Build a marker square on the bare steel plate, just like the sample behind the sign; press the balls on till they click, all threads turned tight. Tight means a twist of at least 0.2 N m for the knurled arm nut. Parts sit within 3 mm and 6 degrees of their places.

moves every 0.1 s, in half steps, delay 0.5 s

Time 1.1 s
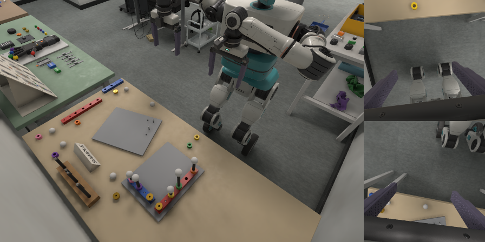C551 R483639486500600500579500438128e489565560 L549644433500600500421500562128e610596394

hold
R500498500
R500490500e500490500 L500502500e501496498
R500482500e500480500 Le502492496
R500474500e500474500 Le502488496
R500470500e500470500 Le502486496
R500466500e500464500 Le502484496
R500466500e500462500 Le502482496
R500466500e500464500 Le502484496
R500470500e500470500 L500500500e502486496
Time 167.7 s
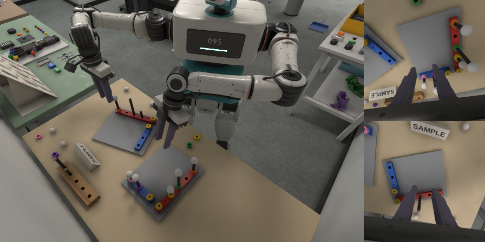C551 R426645404500600499421500561035e401595473 L484657358477595480565500424037e575592361

R442538398491546511500 L622468506505500493500
R439546396492548514500 L628472506506500492500
R438550398492548514500 L630476507508498492500
R438554398493546516500 L630480507508498492500
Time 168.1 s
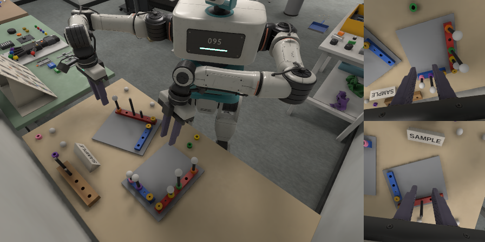C551 R421644397497600497429500570035e400595469 L492651358478596481565500424037e579589361

R440556399493546516500e522520409 L632484508507500490500
R442560404495546515500 L632486508507500490500
R444560410495542515500 L632486508508500492500
R452558424496536514500 L632490508508500492500
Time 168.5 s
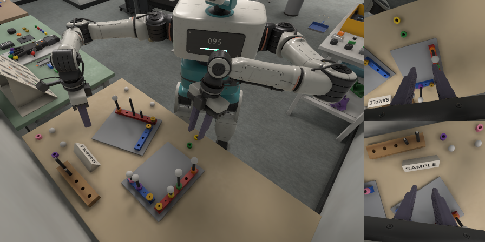C551 R409653375488599495457499590035e400599453 L518644359481597484565500424037e602586360

R463552440497528512500 L632492508507500490500e604502572
R478540462499516508500 L632494508507500490500
R488528482499508506500 L632496508508498492500
R493514495 L634498509508498492500
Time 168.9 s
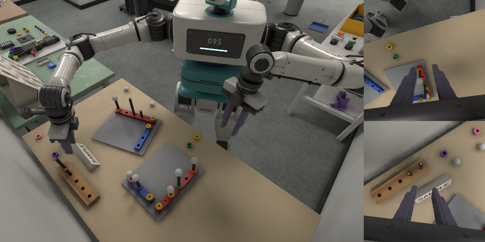C551 R396665354476597499491499600035e405605432 L547640361486598488566500425037e627586366

L634502509506500492500
L632506508506500492500
L628512506506500492500
L611518505506500492500
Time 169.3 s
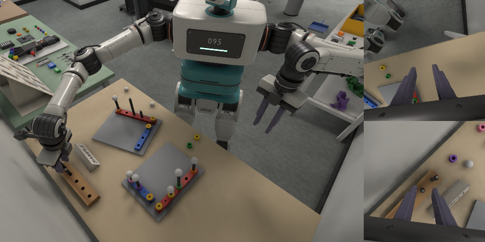C551 R389676343470595504509499600035e414609416 L576638362492599493566500425037e650588382

L590524505505500493500
L557526503
L530522502502500496500
L511514500
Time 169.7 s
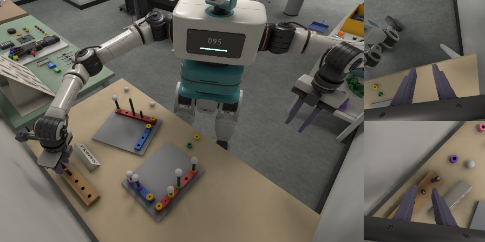C551 R388677343469595503510500600035e415610415 L604639364496600497567501426037e666593404

hold
hold
hold
hold
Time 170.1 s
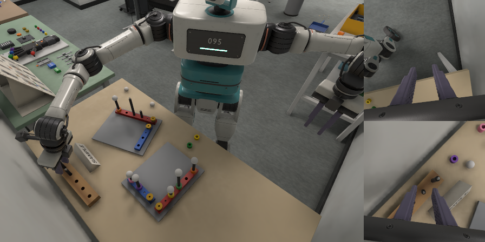C551 R389677343469595503510500600035e415610415 L620643365499600500567501425037e671595418

hold
R499500497
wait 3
R500514500
R499528502
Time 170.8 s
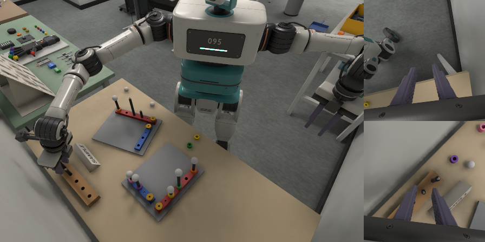C551 R388677343469595503510500600035e415610415 L622645365500600500567500425037e671595419

R499542502
R498546499
R500544500
R500534500
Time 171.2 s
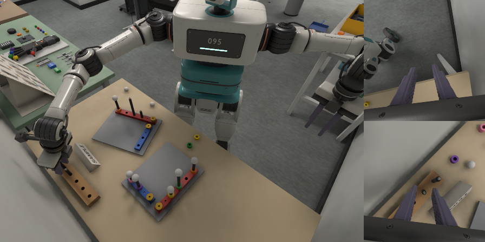C551 R388677342469595503510500600035e415610415 L622645365500600500567500425037e671595419

R500520500
hold
hold
R500500500500500500465
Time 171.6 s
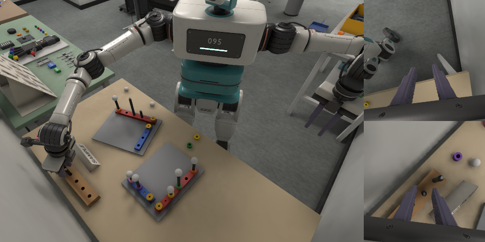C551 R388685342469595503510500600035e416613414 L622645365500600500567500425037e671595419

hold
hold
hold
hold
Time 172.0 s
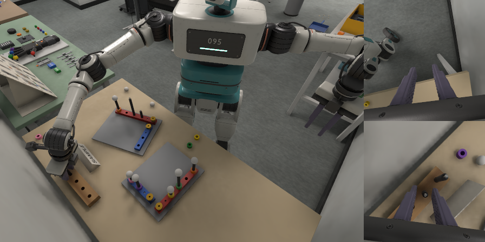C551 R388690342469595503510500600035e417615414 L622645365500600500567500425037e671595419

hold
hold
hold
R500484500
R500466500
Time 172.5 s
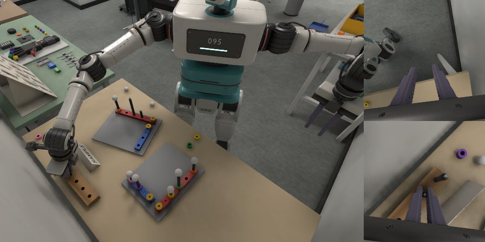C551 R388690342469595503510500600010e417615414 L622645365500600500567500425037e671595419

R499442502
R505428504
R528434515
R553450528
R581466544
R601478558501500498500
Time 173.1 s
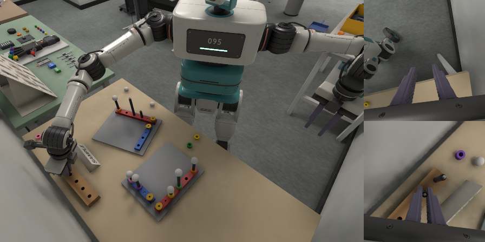C551 R388686342469595503510500600010e416613414 L622645365500600500567500425037e671595419

R611490564
R616498564
R616506564
R614514563503500499500e503510497
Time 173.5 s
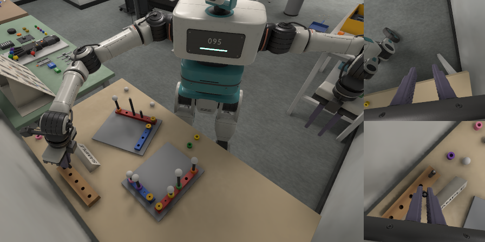C551 R394672345469595503509500600010e412609419 L622645365500600500567500425037e671595419

R614524563e507508488
R609530559e512506477
R594538550e515514476
R572544540502500496500
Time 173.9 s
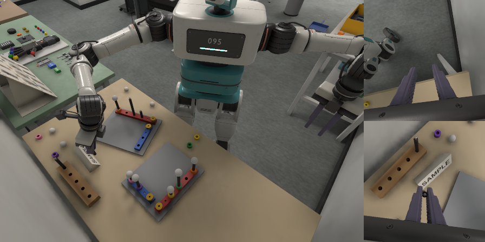C551 R418669358469595502509501600010e408609426 L622645365500600500567500425037e671595419

R544540524
R519530511
R507516503
R502506501
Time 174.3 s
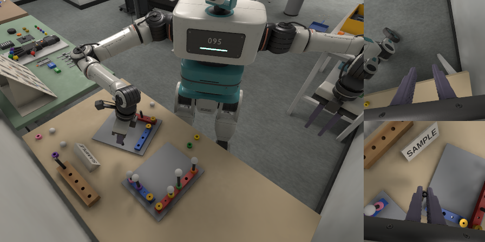C551 R442673372468595502508501600010e410611423 L622645365500600500567500425037e671595419

hold
hold
R498506499
R498512499499500502500
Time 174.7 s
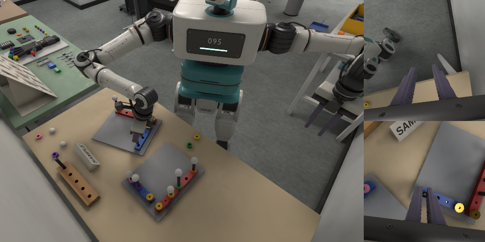C551 R452681378470595503508500600010e413616421 L622645365500600500567500425037e671595419

R500514500
R501516498
R501518498
R500518500
R500524500
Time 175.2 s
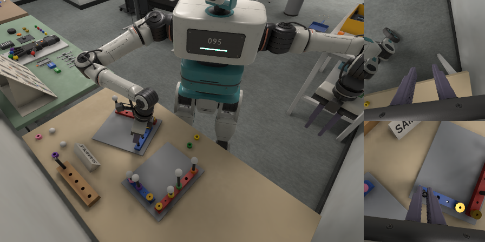C551 R453682378470595503508500600010e413616421 L622645365500600500567500425037e671595419

R500518500
R502508501
hold
hold
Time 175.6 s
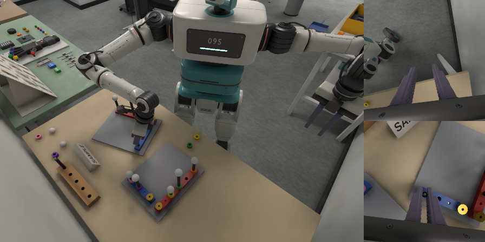C551 R452685378469595502509500600010e413617421 L622645365500600500567500425037e671595419

R500502500501498498516
hold
hold
R500502500
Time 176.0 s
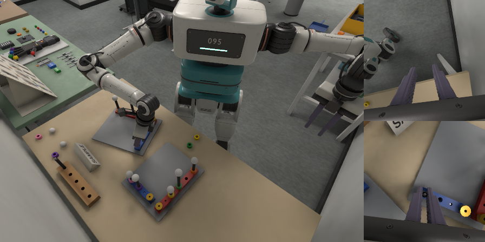C551 R452689378469595502509501600010e414619421 L622645365500600500567500425037e671595419

hold
hold
hold
hold
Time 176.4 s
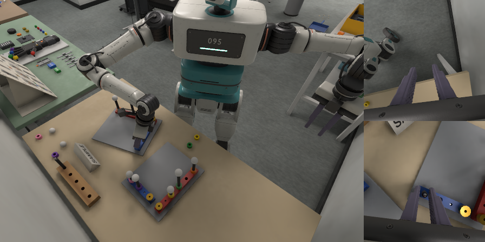C551 R453689378469595502508500600021e413619421 L622645365500600500567500425037e671595419

hold
R500486500
R500470500
R500448500
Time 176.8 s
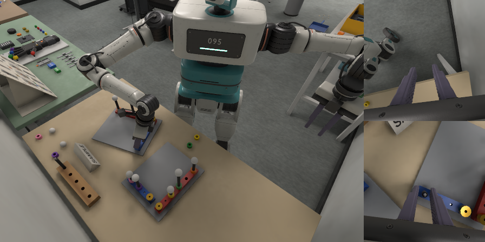C551 R453689378469595502508500600026e413619421 L622645365500600500567500425037e671595419

R498432499500502500509e498468490
R485436494e491454496
R466448487e486454507
R436460476e481464522
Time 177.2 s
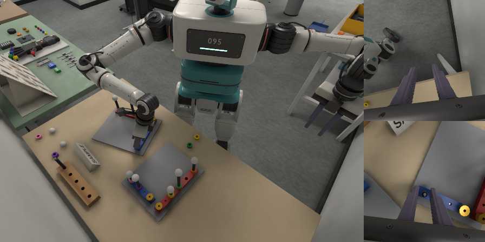C551 R453687378469595502508500600026e413619421 L622645365500600500567500425037e671595419

R412466466e476470535
R398472459
R391478459
R390480456
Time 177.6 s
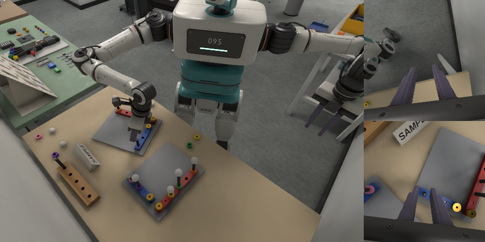C551 R450674377469595502508500600028e412612420 L622645365500600500567500425037e671595419

R390484456
R389490455 L500500500
R386494456
R389498455
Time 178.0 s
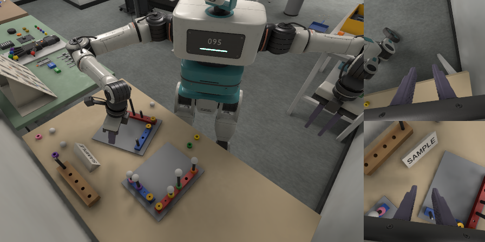C551 R431667369470595503509500600035e407605427 L622645365500600500567500425037e671596419

R395502456
R410510462
R430516471
R455520482
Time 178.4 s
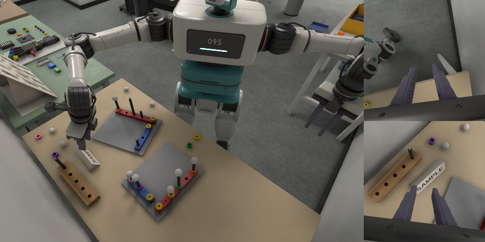C551 R406664360470595503509499600035e405603430 L622645365500600500567500425037e671596419

R478520490
R493512495
hold
hold
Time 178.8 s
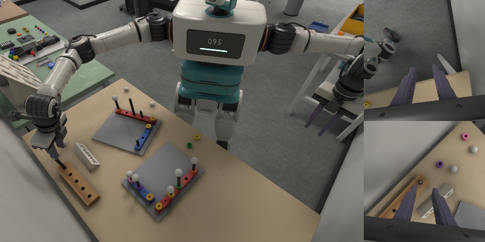C551 R384665351471596503509499600035e408602425 L622645365500600500567500425037e671596419

hold
R501516498
R501532498
R500542500
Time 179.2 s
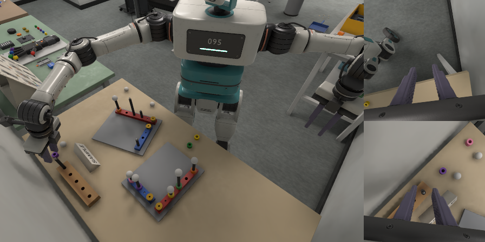C551 R380668350470595503508500600035e409603423 L622645365500600500567500425037e671596419

R500546500
R500544500
R500536500
R500520500
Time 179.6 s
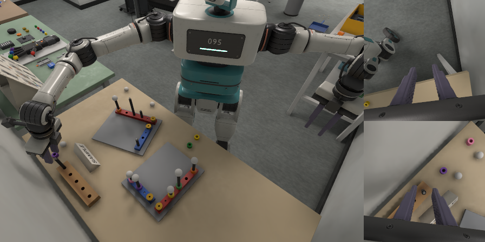C551 R380670349469595502509500600035e409604423 L622645365500600500567500425037e671596419

hold
hold
R500500500500500500465
hold
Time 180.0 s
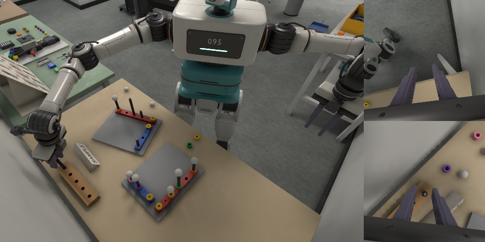C551 R380680350469595503509500600035e410608422 L622645365500600500567500425037e671596419

hold
hold
hold
hold
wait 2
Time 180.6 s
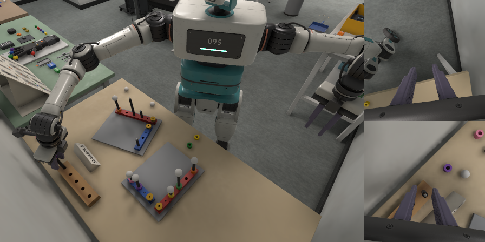C551 R380681349469595502509500600035e410609422 L622645365500600500567500425037e671596419

R500484500
R502466501
R505442502
R516426507e490466507
R543424521
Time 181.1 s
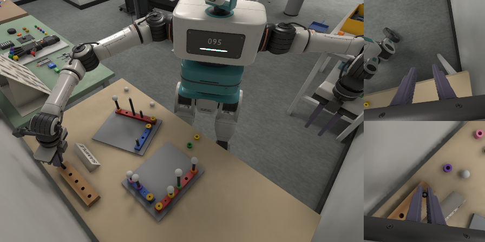C551 R380681349469595503509500600010e410609422 L622645365500600500567500425037e671596419

R571432538
R592446549
R605458555
R613472556
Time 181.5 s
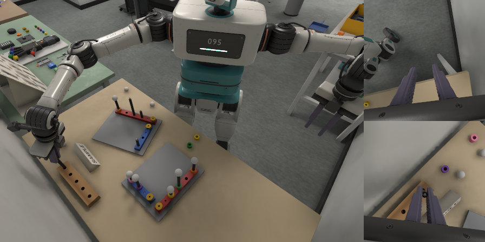C551 R381672350469595502508500600010e409606423 L622645365500600500567500425037e671596419

R617482558
R618494561
R618502561e501492492
R618510559e507480479
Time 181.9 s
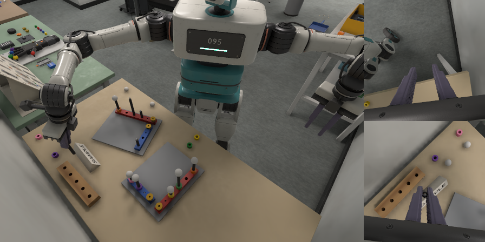C551 R397658358469595501508501600010e405600430 L622645365500600500567500425037e671595419

R617518558e512482468
R611534556e519494458
R602550551e520502454
R577560538e520506459
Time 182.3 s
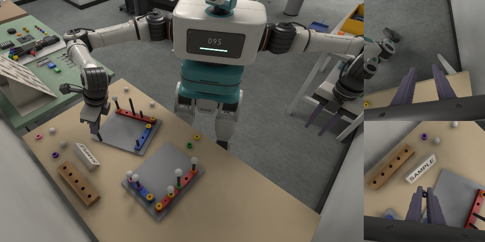C551 R423654371468595501508501600010e404600433 L622645365500600500567500425037e671595419

R549564524
R523554512
R509536504
R503518499
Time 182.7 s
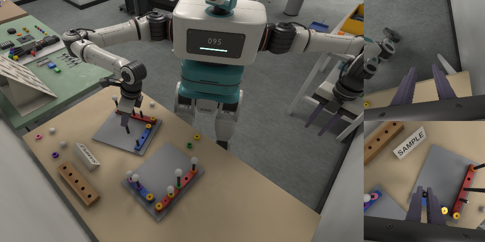C551 R447660383468595502508501600010e407597427 L622645365500600500567500425037e671595419

R500506500
hold
hold
R500506500
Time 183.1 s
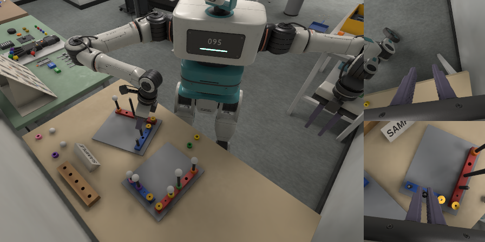C551 R456672388469595503509500600010e410600420 L622645365500600500567500425037e671596419

R500512500501500498500
R500514500
R500514500
R502516501
R502518501
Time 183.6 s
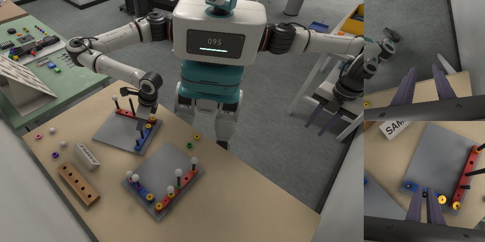C551 R456673388469595502509500600010e410602420 L622645365500600500567500425037e671596419

R500520500
R500516500
R500510500
hold
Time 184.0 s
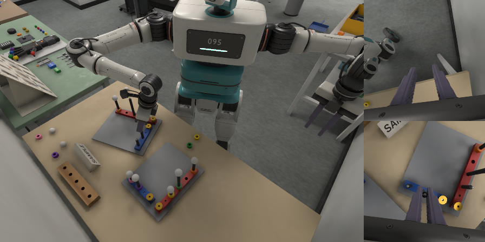C551 R456676388470595503509500600010e410603421 L622645365500600500567500425037e671596419

hold
R500502500500500500516
hold
hold
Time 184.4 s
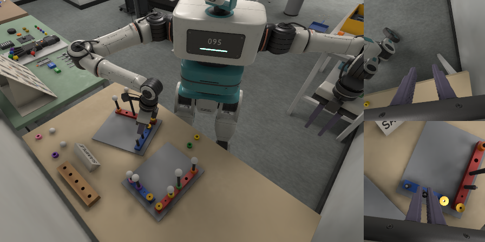C551 R456680388470595503509500600010e411605420 L622645365500600500567500425037e671596419

hold
hold
hold
hold
hold
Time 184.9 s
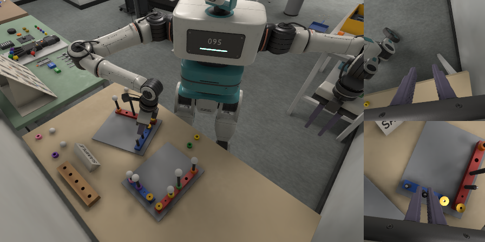C551 R456680388470595503509500600023e411605420 L622645365500600500567500425037e671596419

hold
hold
hold
hold
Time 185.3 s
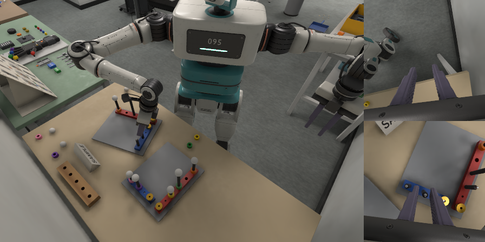C551 R456681388470595503509500600026e411605420 L622645365500600500567500425037e671596419

hold
hold
hold
hold
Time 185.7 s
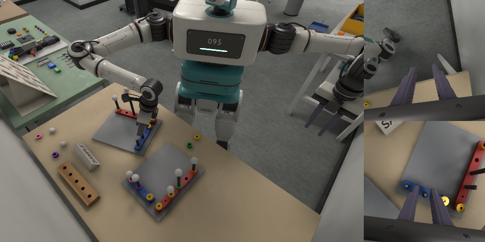C551 R456680388470595503509500600026e411605420 L622645365500600500567500425037e671596419

R500484500
R500466500
R500444500
R497430501
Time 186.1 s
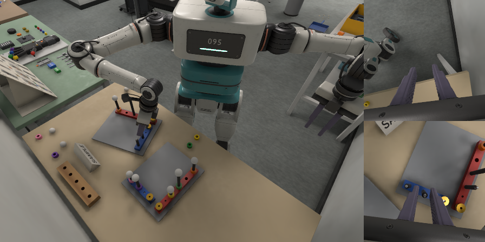C551 R456680388470595503509500600026e411605420 L622645365500600500567500425037e671596419

R480438500500498500500
R456456500500494500519
R421474500500490500500e465480574
R394486502500486500500
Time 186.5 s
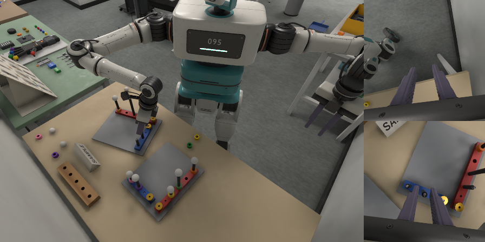C551 R456677388470595503509500600026e410603420 L622645365500600500567500425037e671596419

R378496503500484500500
R374504503500484500500
R373510501499484502500
R373512501499484502500
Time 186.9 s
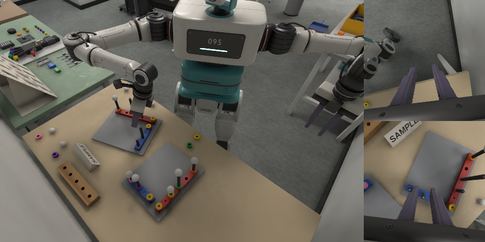C551 R451664388470595502506500600026e407598426 L622645365500600500567500425037e671596419

R373514501499484502500
R374516503499482502500
R375520502499482502500
R375522502499484502500
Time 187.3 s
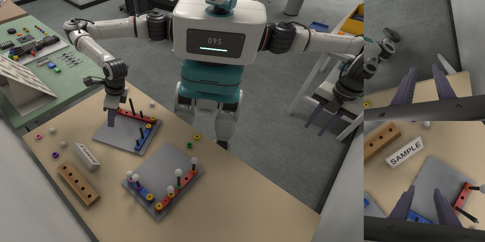C551 R426662389471596499495500600045e400597450 L622645365500600500567500425037e671595419

R376524500499484502500
R376528500499484502500
R377532501499484502500
R378534499499482502500
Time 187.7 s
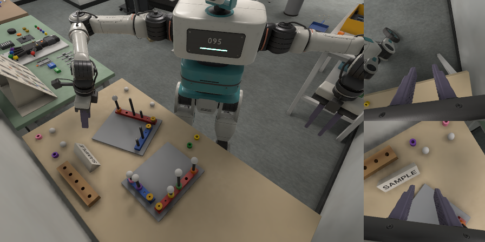C551 R398666389471596495483500599045e400597466 L622645365500600500567500425037e671595419

R381538498499482502500
R387542498499484502500
R404544499499488502500e498512445
R427544496499490502500e500510441
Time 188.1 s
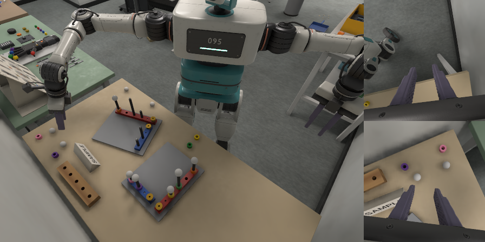C551 R370671390472596491471500596045e400597470 L622645365500600500567500425037e671595419

R455536493e503512453
R479526493
R495516498499498502500
R499506497
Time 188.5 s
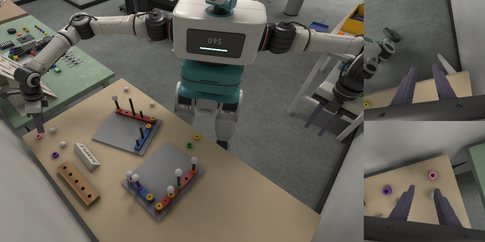C551 R343679391473595488460500592045e399599462 L622645365500600500567500425037e671595419

hold
hold
hold
hold
